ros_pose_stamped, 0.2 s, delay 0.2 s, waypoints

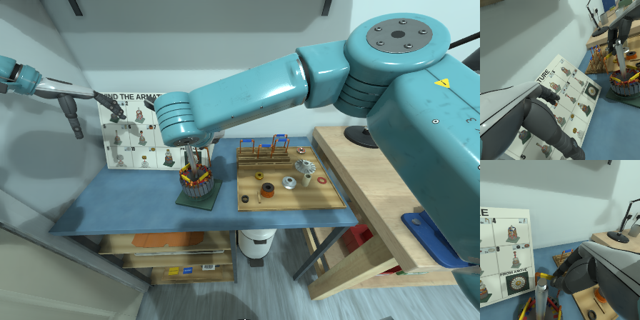R 572 7 1016, 42 31 -86, 57 -82 -2, 0, tips 15 40 124, 17 54 126, 6 45 62. L 667 290 1066, -5 -14 -99, -68 73 -7, 96, tips 15 12 123, 21 -106 124, 4 -106 125. Base. Head -12 42. Camera 178 -17 1301, 73 -15 -67, -21 -98 0
right_pose: {position: {x: 0.5724, y: 0.0069, z: 1.0160}, orientation: {x: -0.921, y: -0.284, z: -0.253, w: 0.088}}
right_gripper: {position: 0.0000}
right_thumb: {thumb_x: 0.0154, thumb_y: 0.0396, thumb_z: 0.1243}
right_index: {index_x: 0.0171, index_y: 0.0542, index_z: 0.1260}
right_middle: {middle_x: 0.0065, middle_y: 0.0446, middle_z: 0.0625}
left_pose: {position: {x: 0.6669, y: 0.2897, z: 1.0664}, orientation: {x: 0.364, y: -0.928, z: 0.056, w: 0.051}}
left_gripper: {position: 0.0960}
left_thumb: {thumb_x: 0.0152, thumb_y: 0.0120, thumb_z: 0.1231}
left_index: {index_x: 0.0212, index_y: -0.1057, index_z: 0.1242}
left_middle: {middle_x: 0.0041, middle_y: -0.1062, middle_z: 0.1253}
base: {forward: 0.0000, left: 0.0000, turn_left: 0.000}
head: {pan: -0.209, tilt: 0.734}

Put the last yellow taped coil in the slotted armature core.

right_pose: {position: {x: 0.5716, y: 0.0076, z: 1.0116}, orientation: {x: -0.920, y: -0.286, z: -0.254, w: 0.088}}
right_gripper: {position: 0.0005}
right_thumb: {thumb_x: 0.0170, thumb_y: 0.0482, thumb_z: 0.1220}
right_index: {index_x: 0.0183, index_y: 0.0447, index_z: 0.1227}
right_middle: {middle_x: 0.0065, middle_y: 0.0446, middle_z: 0.0624}
left_pose: {position: {x: 0.6662, y: 0.2896, z: 1.0675}, orientation: {x: 0.364, y: -0.928, z: 0.057, w: 0.051}}
base: {forward: 0.0000, left: -0.0001, turn_left: 0.000}
